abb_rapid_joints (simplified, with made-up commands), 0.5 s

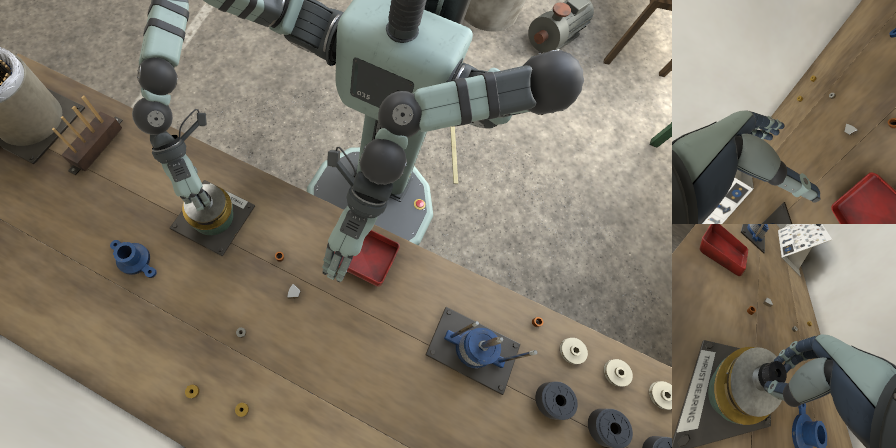R joints 146 46 27 100 23 -32 -80, 520 -244 119, 0 1 -100, 59 81 1, 21, tips 13 23 104, 21 58 105, 5 56 105, -8 34 50. L joints 153 18 52 101 57 -19 -11, 520 103 244, 0 0 -100, -100 0 0, 81, tips 13 10 103, 18 -89 104, 3 -89 105, -11 -90 102. Torso joints 656. Base. Camera 765 197 994, -35 -16 -92, -47 88 3
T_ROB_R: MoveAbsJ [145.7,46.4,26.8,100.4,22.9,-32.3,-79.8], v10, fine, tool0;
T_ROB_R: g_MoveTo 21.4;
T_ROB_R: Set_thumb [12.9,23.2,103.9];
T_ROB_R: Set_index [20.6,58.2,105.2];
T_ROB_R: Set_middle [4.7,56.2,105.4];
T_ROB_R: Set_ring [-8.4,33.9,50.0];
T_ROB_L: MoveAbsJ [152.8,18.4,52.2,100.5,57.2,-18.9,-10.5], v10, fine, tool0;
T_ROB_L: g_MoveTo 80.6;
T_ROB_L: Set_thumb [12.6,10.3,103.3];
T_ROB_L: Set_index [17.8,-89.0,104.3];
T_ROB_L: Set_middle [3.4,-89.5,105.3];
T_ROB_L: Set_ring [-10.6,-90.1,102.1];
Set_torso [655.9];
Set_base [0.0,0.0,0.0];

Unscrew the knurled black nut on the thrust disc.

T_ROB_R: MoveAbsJ [130.2,27.2,19.0,69.5,1.6,-84.0,-122.4], v300, fine, tool0;
T_ROB_R: g_MoveTo 8.0;
T_ROB_R: Set_thumb [11.5,26.0,103.3];
T_ROB_R: Set_index [19.7,54.6,104.6];
T_ROB_R: Set_middle [5.5,53.3,104.5];
T_ROB_R: Set_ring [-8.4,35.2,47.3];
T_ROB_L: MoveAbsJ [152.9,18.3,52.3,100.7,57.3,-18.9,-10.4], v10, fine, tool0;
